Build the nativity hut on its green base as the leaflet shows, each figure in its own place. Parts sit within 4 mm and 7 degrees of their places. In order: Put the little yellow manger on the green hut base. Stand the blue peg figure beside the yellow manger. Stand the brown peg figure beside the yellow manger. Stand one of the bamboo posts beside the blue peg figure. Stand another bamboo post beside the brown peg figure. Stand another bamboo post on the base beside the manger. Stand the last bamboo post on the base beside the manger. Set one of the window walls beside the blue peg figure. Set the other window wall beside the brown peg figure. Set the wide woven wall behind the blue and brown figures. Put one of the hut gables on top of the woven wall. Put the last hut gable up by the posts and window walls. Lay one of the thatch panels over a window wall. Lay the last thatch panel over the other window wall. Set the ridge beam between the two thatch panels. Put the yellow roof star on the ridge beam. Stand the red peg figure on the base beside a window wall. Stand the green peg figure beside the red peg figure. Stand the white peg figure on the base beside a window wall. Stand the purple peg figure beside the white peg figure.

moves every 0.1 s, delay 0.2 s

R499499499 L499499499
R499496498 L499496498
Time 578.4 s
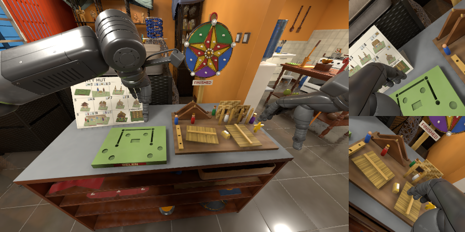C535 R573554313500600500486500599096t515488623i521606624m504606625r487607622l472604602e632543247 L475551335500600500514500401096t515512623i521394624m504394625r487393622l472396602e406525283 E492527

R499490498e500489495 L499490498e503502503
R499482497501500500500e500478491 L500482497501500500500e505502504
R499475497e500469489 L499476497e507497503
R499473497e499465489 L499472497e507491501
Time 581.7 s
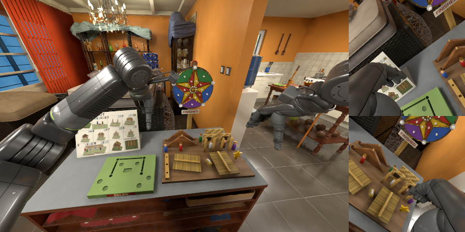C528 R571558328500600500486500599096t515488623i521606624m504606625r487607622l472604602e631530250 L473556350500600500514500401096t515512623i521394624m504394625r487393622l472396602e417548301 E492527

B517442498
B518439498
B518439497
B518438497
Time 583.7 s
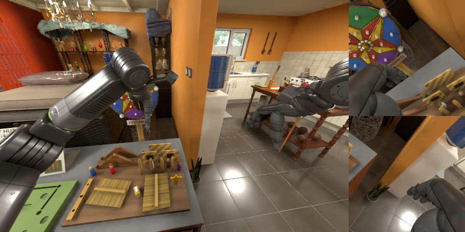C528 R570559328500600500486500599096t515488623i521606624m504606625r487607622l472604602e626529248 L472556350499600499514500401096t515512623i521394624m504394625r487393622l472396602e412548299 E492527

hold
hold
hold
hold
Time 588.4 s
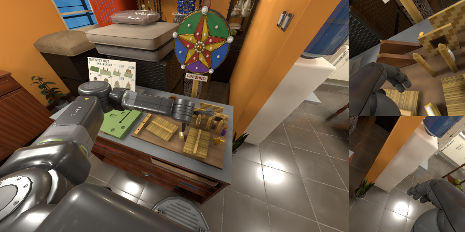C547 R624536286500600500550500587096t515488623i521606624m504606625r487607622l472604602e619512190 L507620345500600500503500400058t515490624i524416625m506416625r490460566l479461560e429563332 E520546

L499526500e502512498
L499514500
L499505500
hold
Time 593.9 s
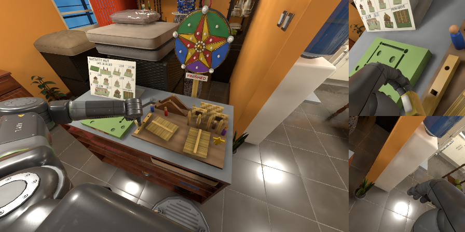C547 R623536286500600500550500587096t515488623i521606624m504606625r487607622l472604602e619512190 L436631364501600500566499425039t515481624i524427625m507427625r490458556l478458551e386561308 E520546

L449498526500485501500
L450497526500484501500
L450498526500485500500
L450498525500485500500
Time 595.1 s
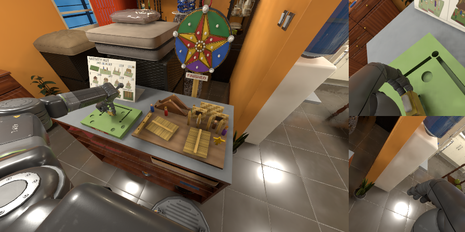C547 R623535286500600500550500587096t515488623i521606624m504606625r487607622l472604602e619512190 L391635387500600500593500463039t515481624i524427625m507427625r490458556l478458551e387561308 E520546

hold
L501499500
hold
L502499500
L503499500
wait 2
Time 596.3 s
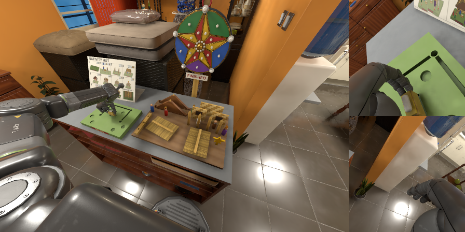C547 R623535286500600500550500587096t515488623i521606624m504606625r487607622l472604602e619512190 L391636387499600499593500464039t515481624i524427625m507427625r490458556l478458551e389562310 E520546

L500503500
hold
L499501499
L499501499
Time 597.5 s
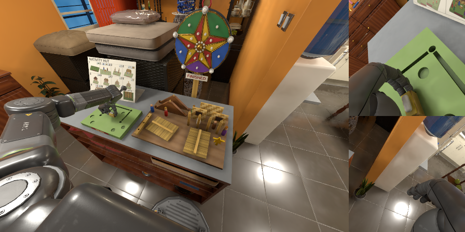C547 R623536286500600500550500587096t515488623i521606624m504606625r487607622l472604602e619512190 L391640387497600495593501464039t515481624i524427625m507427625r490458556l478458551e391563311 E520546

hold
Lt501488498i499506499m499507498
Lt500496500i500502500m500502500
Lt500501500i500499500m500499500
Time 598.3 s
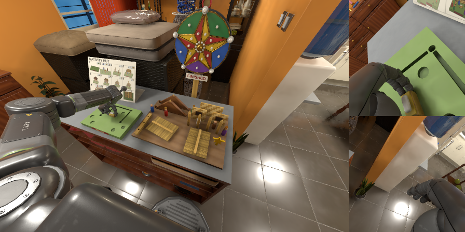C547 R623536286500600500550500587096t515488623i521606624m504606625r487607622l472604602e619512190 L391640388497600495593501464043t515483625i524425626m506425626r490457556l478458551e391563311 E520546

Lt500507500i500492500m500492500r500500503
Lr500501504l501502505
Lr500503505l501501503
Lt500501500r500502506l501501505
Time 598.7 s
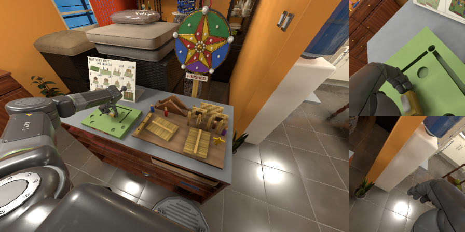C547 R623536286500600500550500587096t515488623i521606624m504606625r487607622l472604602e619512190 L391640388497600495593501464057t515489625i524417626m506417626r490458559l478460553e391563311 E520546

Ll500501504
L501498500r500499503l500501504
L501492500r500500502
L503484500r500500501
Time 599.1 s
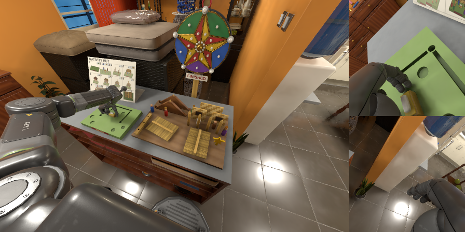C547 R623536286500600500550500587096t515488623i521606624m504606625r487607622l472604602e619512190 L391640388497600495593501464059t515491625i524417626m506417626r490460565l478461559e391563311 E520546

L509472501
L519465503500501500500
L533468506501502500500
L544477508501502499500
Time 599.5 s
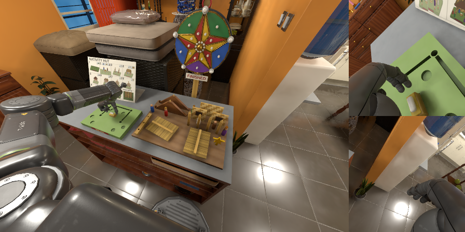C547 R623536286500600500550500587096t515488623i521606624m504606625r487607622l472604602e619512190 L395630388497600495593501464059t515491625i524417626m506417626r490460566l478461559e390560311 E520546

L550486509501503499500
L552490510501503499500e523498519
L552492510501503499500e526498520
L552492510501503499500e529498521
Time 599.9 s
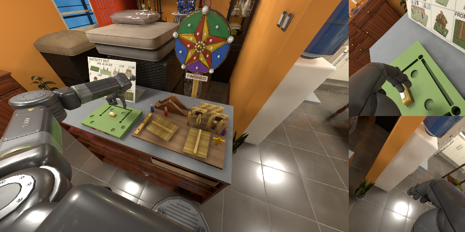C547 R623536286500600500550500587096t515488623i521606624m504606625r487607622l472604602e619512190 L414623392498600497592501460059t515491625i524417626m506417626r490460566l478461559e397560317 E520546

L551493509501503499500
L551492509501503499500
L551492509501503499500
L551493509501502499500
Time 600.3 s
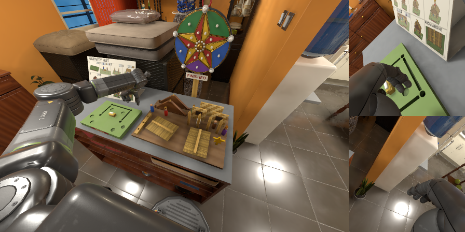C547 R623535286500600500550500587096t515488623i521606624m504606625r487607622l472604602e619512190 L435619396499600498590501456059t515491625i524417626m506417626r490460566l478461559e409559325 E520546

L548498508501502499500
L542504507501502499500
L525511504
L509513502
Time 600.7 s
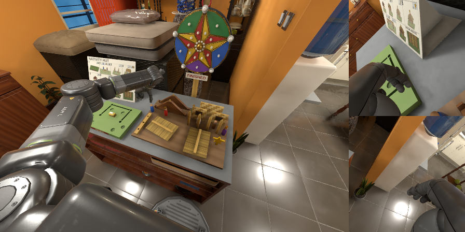C547 R623535286500600500550500587096t515488623i521606624m504606625r487607622l472604602e618512190 L454619399500600500589500454059t515491625i524417626m506417626r490460566l478461559e423560331 E520546

L499509500
hold
L499500499
hold
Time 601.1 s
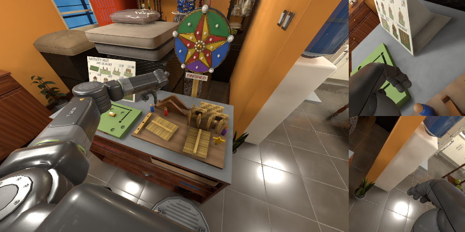C547 R623535286500600500550500587096t515488623i521606624m504606625r487607622l472604602e619512190 L457623400500600500589500454059t515491625i524417626m506417626r490460566l478461559e426562331 E520546

hold
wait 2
L497499499
hold
hold
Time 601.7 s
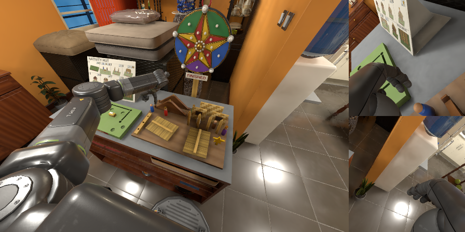C547 R623535286500600500550500587096t515488623i521606624m504606625r487607622l472604602e618512190 L457623400500600500588500453059t515491625i524417626m506417626r490460566l478461559e425562331 E520546

hold
Lt500498500i499503500m500503500
Lt500492500i499508500m500505500
Lt500489500i500505500m500505500
Lt500496500i500505500m500506500
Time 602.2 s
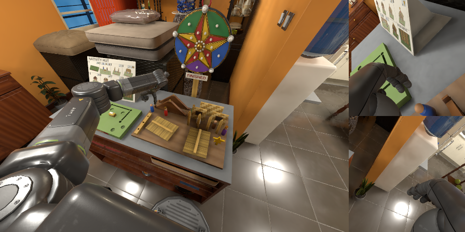C547 R623535286500600500550500587096t515488623i521606624m504606625r487607622l472604602e619512190 L457623400500600500588500453053t515488625i524420626m506419626r490460566l478461559e425562331 E520546

Lt500496500i500504500m500506500
Li500502499m500502499
Lt501492499i500504499m500503499r500500498l501499499
Lt500499500i500501500m500501500r500500501l501500500
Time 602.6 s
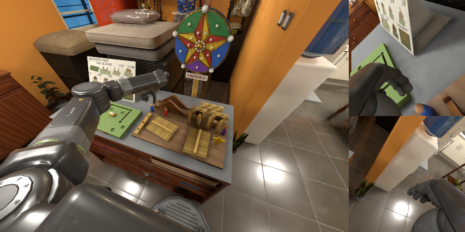C547 R623535286500600500550500587096t515488623i521606624m504606625r487607622l472604602e619512190 L457623400500600500589500453040t515481625i524426625m506426625r490460566l478461559e425562331 E520546

L500501500t500496499i500503500m500504500r500500499l500500499
L500507499500501500500t500502500i500499500m500500501r500500501l500500501e501500500
L500515499t500502500i500499500m500499500
L500523499
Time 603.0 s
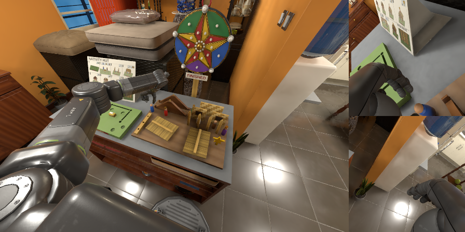C547 R623535286500600500550500587096t515488623i521606624m504606625r487607622l472604602e619512190 L457624400500600500588500453034t515477624i524428625m506428625r490460565l479461559e425563331 E520546

L500528499
L499525499
L499519499
L499511499
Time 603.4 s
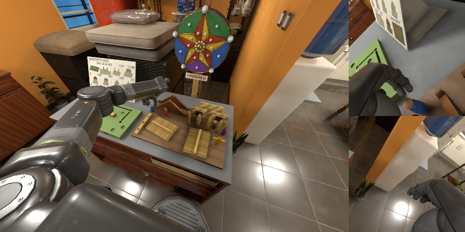C547 R623536286500600500550500587096t515488623i521606624m504606625r487607622l472604602e619512190 L457634400500600500588500453038t515479624i524427625m506427625r490460566l479461560e427567331 E520546

hold
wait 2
Lt500495500i500504500m500505500
hold
L500499500i500504500m500505500
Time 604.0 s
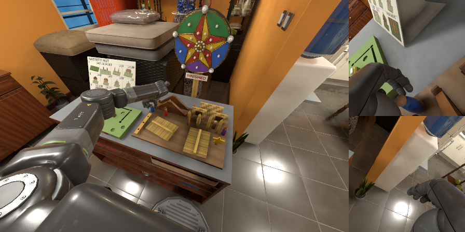C547 R623536286500600500550500587096t515488623i521606624m504606625r487607622l472604602e619512190 L457637399500600500588500453037t515479624i524427625m506427625r490460566l479461560e428569330 E520546

Lt500496500i500504500m500505500
Li500504500m500505500
Lt500497500i500504500m500505500
Lt500496500i500504500m500505500
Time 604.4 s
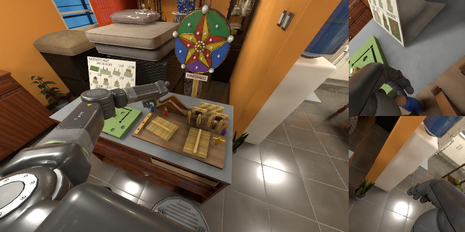C547 R623536286500600500550500587096t515488623i521606624m504606625r487607622l472604602e619512190 L457637400500600500588500453025t515473624i524433625m506434625r490460566l479461560e428569330 E520546

Li500504500m500505500
Lt500501500i500504500m501500500
Li500504500m500499499
Lt500497499i500499500m500502499
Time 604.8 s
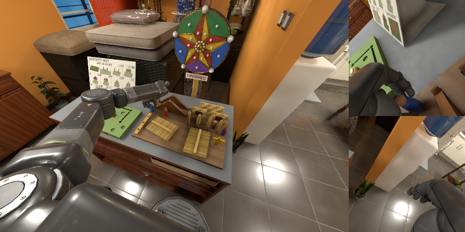C547 R623536286500600500550500587096t515488623i521606624m504606625r487607622l472604602e619512190 L457637400500600500588500453019t515471625i524437625m506438626r490460566l479461560e428569331 E520546

Lt501490498i500501499m500505498r500500499l500500499
Lt501486497i499503499m500507498r500500497l501500497
Lt501488497i499505498
L499496499t500490498r500500497l501499497
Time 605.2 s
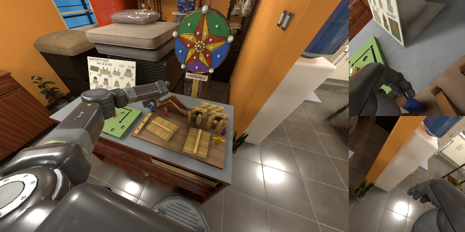C547 R623536286500600500550500587096t515488623i521606624m504606625r487607622l472604602e619512190 L457637400500600500588500453018t516471624i524438625m507438625r490460566l479461559e428569330 E520546

L498489500r500500497l501500497
L489482500t500489497r500500497l500500498
L475478501r500500497l500500498
L460481501i499504499m499507497r500500497l500500498e468485492
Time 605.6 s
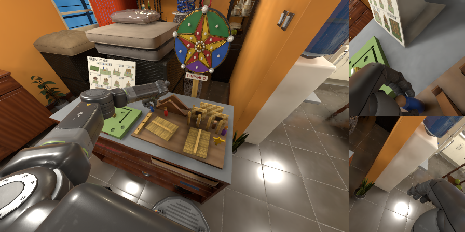C547 R623536286500600500550500587096t515488623i521606624m504606625r487607622l472604602e619512190 L457635400500600500588500453017t516470625i524439625m507439625r490460561l479460555e426567330 E520546

L450489501l500499498
L445495501t500488496i499505499r500499498l500499498
L445498501
L445497501r500499499l500499499
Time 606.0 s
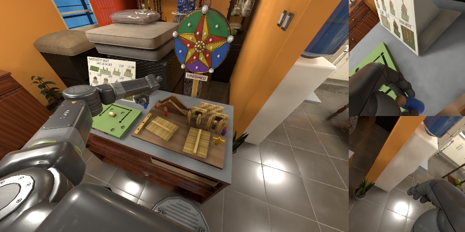C547 R623536286500600500550500587096t515488623i521606624m504606625r487607622l472604602e619512190 L440629400500600500588500453017t516470624i523438625m506439625r490460558l479460553e413563326 E520546

L446497501r499499499l500499499
L445496501t501487496m500508497e475493486
L446496501i499506498r500499499
L446496501
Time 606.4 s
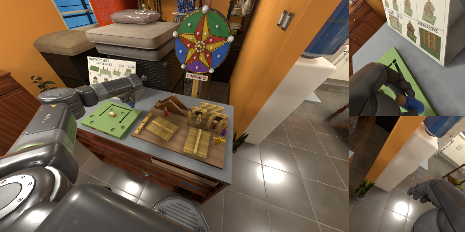C547 R623535286500600500550500587096t515488623i521606624m504606625r487607622l472604602e619512190 L418628401500600500588500453016t515470624i523438625m506439625r490459557l478459551e401562320 E520546

L446497501r500498499
L447499501t500486496
L453504501
L465510501
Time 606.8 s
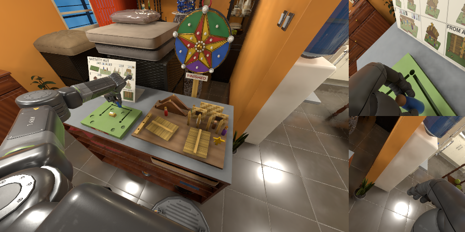C547 R623535286500600500550500587096t515488623i521606624m504606625r487607622l472604602e619512190 L395627401500600499588500453016t516470624i523439625m506439625r490457556l478458551e394561315 E520546

L482514500
L496512500
hold
L501501500
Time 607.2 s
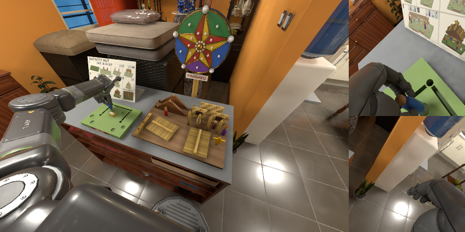C547 R623535286500600500550500587096t515488623i521606624m504606625r487607622l472604602e619512190 L384632402500600500588499453016t515470624i523439625m506439625r490457556l478458551e394563314 E520546

hold
hold
hold
hold
L502498500
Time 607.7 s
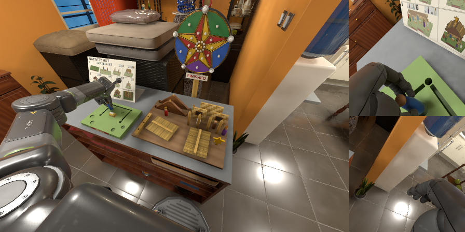C547 R623535286500600500550500587096t515488623i521606624m504606625r487607622l472604602e619512190 L383633402500600500588500453016t515470624i523439625m506439625r490457556l478458551e394563314 E520546

hold
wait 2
L501500500m500509496
L502501500
L502501499501499500500
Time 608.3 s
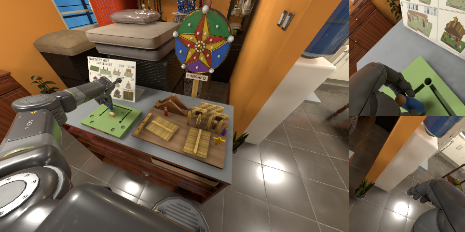C547 R623535286500600500550500587096t515488623i521606624m504606625r487607622l472604602e619512190 L384633402500600500588500453016t515470624i523439625m506439625r490457556l478458551e394563314 E520546

L502501499501499501500
L501501499
L501502500
L500502500
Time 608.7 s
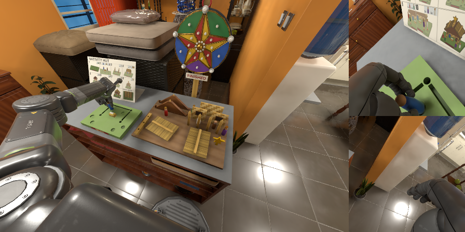C547 R623535286500600500550500587096t515488623i521606624m504606625r487607622l472604602e619512190 L385634402499600501588501453016t515470624i523439625m506439625r490457556l478458551e394563314 E520546

hold
L500501499
L499501499
L499501499
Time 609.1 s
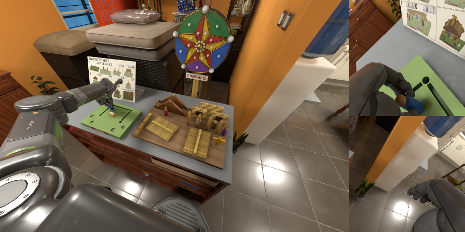C547 R623535286500600500550500587096t515488623i521606624m504606625r487607622l472604602e619512190 L384635402499600501588501453016t515470624i523439625m506439625r490457556l478458551e394564314 E520546

L500501500
L501502500
L501502500
L501502500
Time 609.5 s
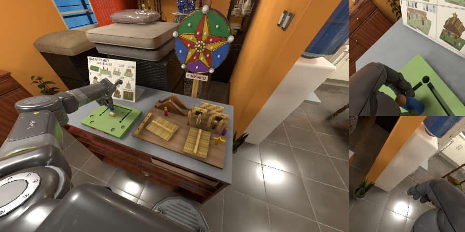C547 R623535286500600500550500587096t515488623i521606624m504606625r487607622l472604602e619512190 L384636402499600501588501453016t515470624i523439625m506439625r490457556l478458551e395564315 E520546

L500501500
L500501500
hold
hold
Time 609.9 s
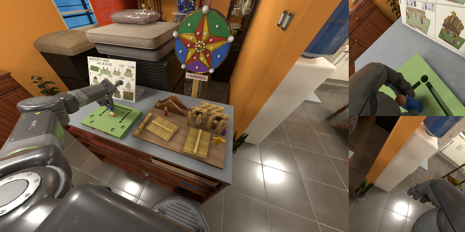C547 R623535286500600500550500587096t515488623i521606624m504606625r487607622l472604602e619512190 L384636402499600501588501453016t515470624i523439625m506439625r490457556l478458551e395565315 E520546

Lt500493498i500503499m500505498
Lt500499500i500500501m500501500
Lt500501500i500499500m500499500
Lt500501500i500498500m500498500
Lt500502500i500497500m500498500
Lt500502500i500497500m500497500
Lt500508500i500491500m500490500r500502504l500501503
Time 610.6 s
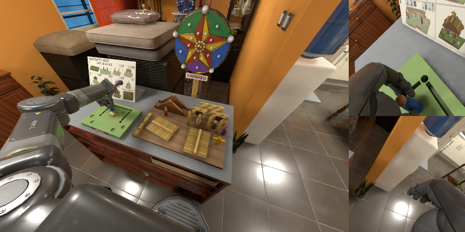C547 R623535286500600500550500587096t515488623i521606624m504606625r487607622l472604602e619512190 L384637402499600501588501453021t515473624i524437625m506437625r490457556l478458551e395565315 E520546

Lt500507500r500501503
Lt500504500i500494500r500502507l501502506
Lt500501500r500500504
Lr500500504l500500503
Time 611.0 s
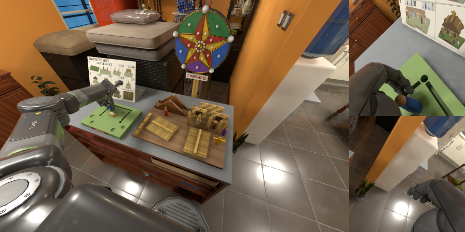C547 R623535286500600500550500587096t515488623i521606624m504606625r487607622l472604602e619512190 L384637402499600501588501453036t515479624i524428625m506428625r490458559l478459554e395565315 E520546

Lr500500502l500500502
L501495499r500500502
L501487499e497491499
L503475499500501500500r500501501l501500501
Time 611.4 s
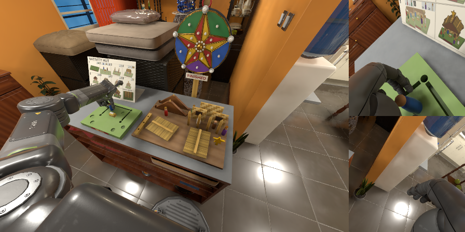C547 R623535286500600500550500587096t515488623i521606624m504606625r487607622l472604602e619512190 L384637402499600501588501453038t515480624i524427625m506427625r490459564l478461558e395565315 E520546

L509462498499503501500r500501501
L523463494499507503500
L540474491498512505500
L553486488497516507500
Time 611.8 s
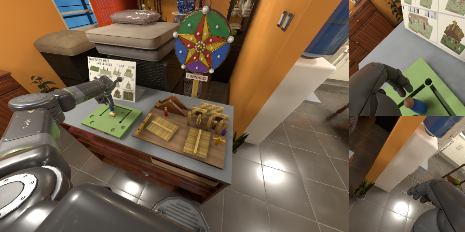C547 R623536286500600500550500587096t515488623i521606624m504606625r487607622l472604602e619512190 L387626401498600500587502451038t515480624i524427625m506427625r490460566l479461559e392559313 E520546

L557491488497517508500
L557492487498517508500e506496506
L557493487499517507500e509496509
L557493487499517507500e511496510
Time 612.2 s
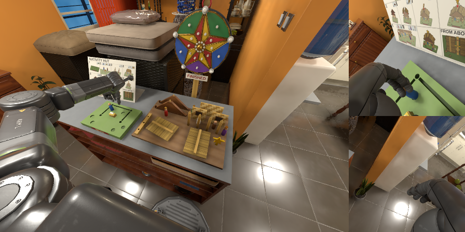C547 R623536286500600500550500587096t515488623i521606624m504606625r487607622l472604602e619512190 L407620397488599499574508433038t515480624i524427625m506427625r490460566l479461559e392558314 E520546

L555493487499516508500
L556492487500517508500
L556493486501517507500
L555493486501516507500
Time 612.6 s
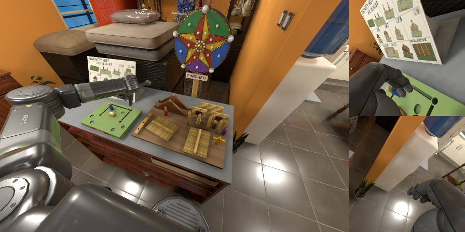C547 R623535286500600500550500587096t515488623i521606624m504606625r487607622l472604602e619512190 L430617391477597502555515418038t515480624i524427625m506427625r490460566l479461559e398557318 E520546

L555493486501516507500e525498516
L556493486502516508500e529497517
L555493486503516507500e531499516
L556493485503516507500e532500515
